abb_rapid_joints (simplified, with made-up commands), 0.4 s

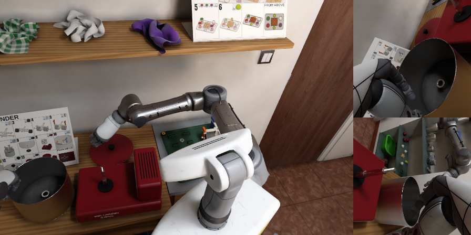R joints 69 54 -67 112 84 -37 -53, 666 -33 1086, 58 24 -78, -36 93 1, 9, tips 16 33 134, 17 68 135, 7 47 80, -11 43 72. L joints 43 62 -37 102 77 -58 -29, 700 322 1027, 25 12 -96, -45 90 0, 9, tips 16 -33 134, 16 -68 135, 7 -47 81, -11 -43 72. Torso joints 806. Base. Camera -50 270 1915, 49 -55 -67, -69 -72 7
T_ROB_R: MoveAbsJ [68.8,53.5,-67.1,112.2,83.8,-36.9,-53.3], v10, fine, tool0;
T_ROB_R: g_MoveTo 8.6;
T_ROB_R: Set_thumb [15.6,32.7,133.9];
T_ROB_R: Set_index [16.7,68.1,135.5];
T_ROB_R: Set_middle [7.1,46.9,80.5];
T_ROB_R: Set_ring [-10.8,43.4,71.5];
T_ROB_L: MoveAbsJ [42.9,62.1,-37.4,101.9,76.9,-58.2,-29.3], v10, fine, tool0;
T_ROB_L: g_MoveTo 8.9;
T_ROB_L: Set_thumb [15.6,-32.7,134.3];
T_ROB_L: Set_index [16.4,-68.2,135.1];
T_ROB_L: Set_middle [7.0,-47.3,80.7];
T_ROB_L: Set_ring [-10.8,-43.3,71.5];
Set_torso [806.1];
Set_base [0.0,0.0,0.0];

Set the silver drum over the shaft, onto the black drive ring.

T_ROB_R: MoveAbsJ [73.4,38.1,-68.8,93.2,88.1,-39.4,-59.4], v300, fine, tool0;
T_ROB_R: g_MoveTo 8.3;
T_ROB_R: Set_thumb [15.5,33.4,134.3];
T_ROB_R: Set_index [15.9,68.5,135.9];
T_ROB_R: Set_middle [7.0,47.6,80.2];
T_ROB_R: Set_ring [-10.8,43.4,71.6];
T_ROB_L: MoveAbsJ [39.2,63.8,-37.0,105.4,75.2,-55.0,-33.3], v50, fine, tool0;
T_ROB_L: g_MoveTo 9.6;
T_ROB_L: Set_thumb [15.4,-32.1,134.2];
T_ROB_L: Set_index [15.9,-68.7,135.1];
T_ROB_L: Set_middle [6.9,-47.3,80.9];
T_ROB_L: Set_ring [-10.8,-43.2,71.8];
Set_base [0.1,0.2,0.0];
